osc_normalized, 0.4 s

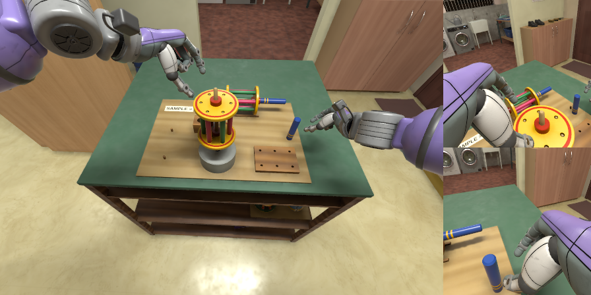R 591 -260 110, 33 47 -82, 82 -57 0, 19, tips 15 23 125, 15 71 126, 6 44 74, -10 40 66. L 515 78 309, 2 -48 -88, -95 25 -16, 35, tips 15 -12 124, 15 -83 125, 7 -43 70, -10 -41 62. Base. Head 3 53. Camera 158 3 549, 60 3 -80, 5 -100 0

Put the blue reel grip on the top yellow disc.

[0.000, 0.000, 0.000, 0.000, 0.000, 0.000, 0.61, 0.000, 0.000, 0.000, 0.000, 0.000, 0.000, 0.000, 0.000, 0.000, 0.000, 0.000, 0.000, -0.028, 0.260, 0.051, 0.166, -0.337, -0.240, 0.19, 0.000, 0.000, 0.000, 0.000, 0.000, 0.000, 0.000, -0.003, 0.009, 0.000, 0.002, 0.007, 0.000, 0.000, 0.000, 0.000, 0.000]
